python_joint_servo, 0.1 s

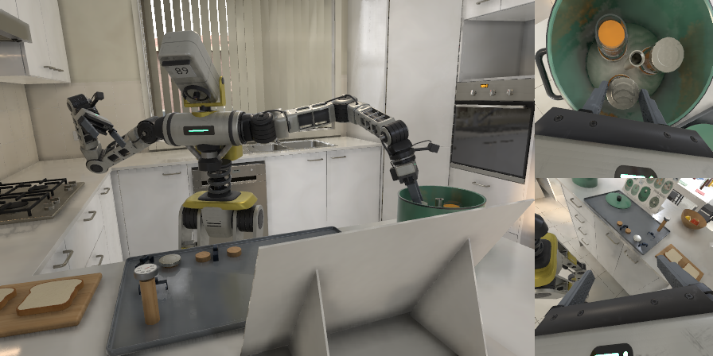R joints -9 62 59 135 -50 92 -47, 260 -256 308, 33 76 -56, 91 -11 40, 110. L joints 61 113 -77 87 -96 66 59, 222 717 113, 6 34 -94, 98 -17 0, 54. Torso joints 462. Base. Camera 1267 540 430, -94 -24 -23, -24 97 -4
right.servo_j([-0.149, 1.078, 1.029, 2.353, -0.873, 1.602, -0.820])
right.gripper.move(0.110)
left.servo_j([1.064, 1.974, -1.335, 1.513, -1.669, 1.152, 1.033])
left.gripper.move(0.054)
torso.move(0.462)
base.move(0.000, 0.000, 0.000)

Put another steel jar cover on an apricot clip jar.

left.gripper.move(0.070)
